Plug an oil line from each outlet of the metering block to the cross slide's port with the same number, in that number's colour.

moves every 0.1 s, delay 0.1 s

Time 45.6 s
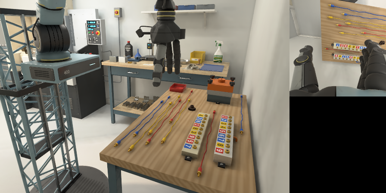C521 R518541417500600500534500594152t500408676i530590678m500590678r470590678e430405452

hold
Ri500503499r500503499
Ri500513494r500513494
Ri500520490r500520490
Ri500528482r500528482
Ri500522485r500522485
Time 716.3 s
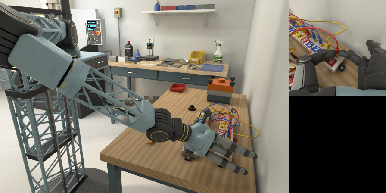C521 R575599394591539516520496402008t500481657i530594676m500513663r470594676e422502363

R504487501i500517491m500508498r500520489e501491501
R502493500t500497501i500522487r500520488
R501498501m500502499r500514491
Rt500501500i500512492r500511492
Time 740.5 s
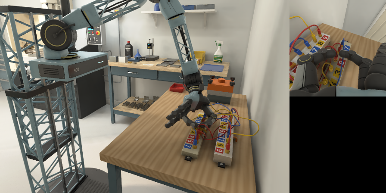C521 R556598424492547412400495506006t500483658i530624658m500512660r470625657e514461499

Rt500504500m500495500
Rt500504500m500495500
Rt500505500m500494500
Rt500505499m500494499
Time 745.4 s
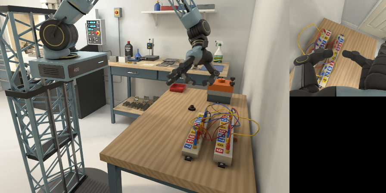C521 R557559442491574434400495507025t500475658i530625657m500523660r470623659e487420486

done
